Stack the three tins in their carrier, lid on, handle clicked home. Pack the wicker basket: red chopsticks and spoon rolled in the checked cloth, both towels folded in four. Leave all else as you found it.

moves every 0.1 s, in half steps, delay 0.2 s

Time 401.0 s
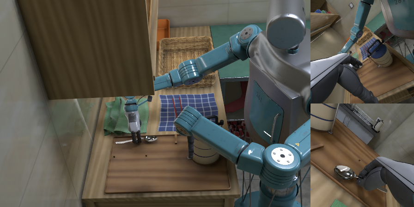C539 R462796560507600500497500400000t515543623i521553625m504551624e523735597 L512734489500600500515500401096t515512623i521396625m504394625e568693421

R500490500
R501488502
R501488502
R500486500
R500486500
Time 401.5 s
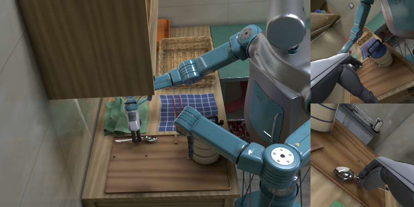C539 R462794560507600500497500400000t515543623i521553625m504551624e524735598 L512734489500600500515500401096t515512623i521396625m504394625e568693421

R501482504
R505480509
R508476512
R508478512t500503499
R504486507t500501500i500499500m500500501
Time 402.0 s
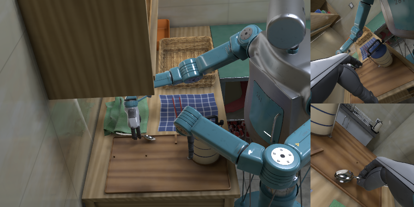C539 R462790562507600500497500400000t515544623i521553625m504551624e525736602 L512734489500600500515500401096t515512623i521396625m504394625e568693421

Rt500499500
hold
Rt500501500
hold
hold
